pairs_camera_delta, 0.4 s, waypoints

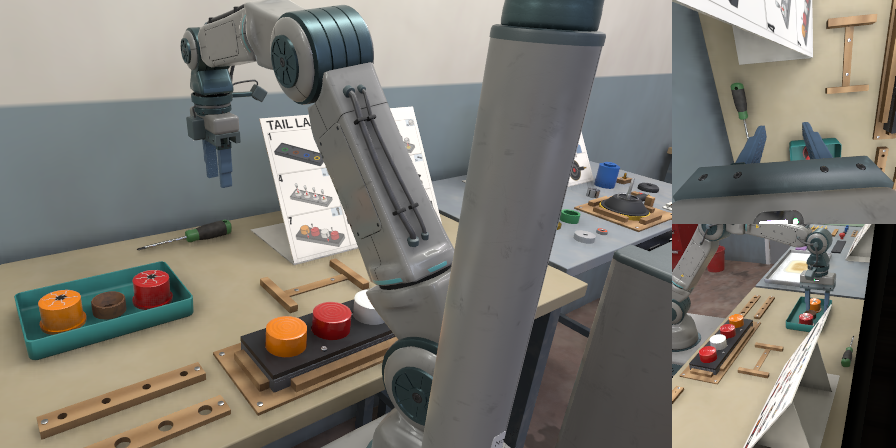R -217 -90 957, -2 90 43, 58 36 -73, 51. Base. Camera 1351, 6 -92 -40

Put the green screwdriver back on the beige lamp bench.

position x=+15 y=+22 z=-52 rotation rx=-2.1 ry=-1.1 rz=+2.0
